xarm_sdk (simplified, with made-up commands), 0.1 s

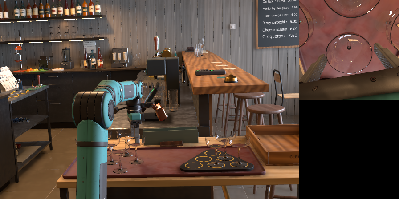R 729 -200 124, 0 0 -100, 100 9 0, 106. Camera -1024 -101 599, 98 -10 -17, -11 -99 -4
arm.set_servo_cartesian([729.5, -199.7, 123.9, -179.8, -0.1, 95.3])
arm.set_gripper_position(819)

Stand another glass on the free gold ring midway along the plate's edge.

arm.set_servo_cartesian([729.3, -200.2, 120.3, -179.9, -0.1, 95.3])
